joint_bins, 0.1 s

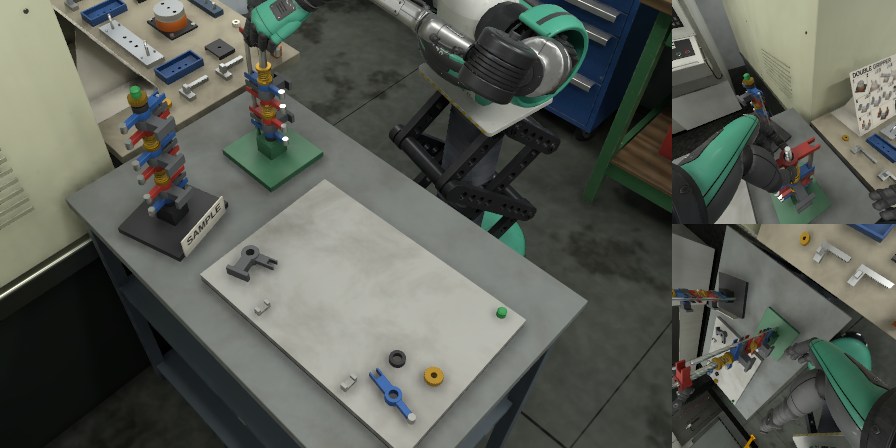R joints 1 76 30 119 122 -81 105, 404 -236 247, -2 99 -17, 40 -15 -90, 96, tips 15 -12 123, 21 106 124, 4 106 125, -13 107 122, -28 104 102. L joints 131 26 -93 100 86 -65 96, 504 -85 322, 5 -48 -88, -100 -8 -1, 15, tips 15 -25 124, 15 -66 125, 7 -44 66, -10 -42 59, -21 -41 53. Torso joints 229. Base. Camera 918 925 1079, -31 -55 -77, -86 50 -1

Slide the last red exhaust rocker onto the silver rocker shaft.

128 128 128 128 128 128 128 255 128 128 128 128 128 128 128 128 128 128 128 128 128 128 128 128 128 128 128 128 128 128 0 128 128 128 128 128 128 128 128 128 128 128 128 128 128 128 128 128 128 128
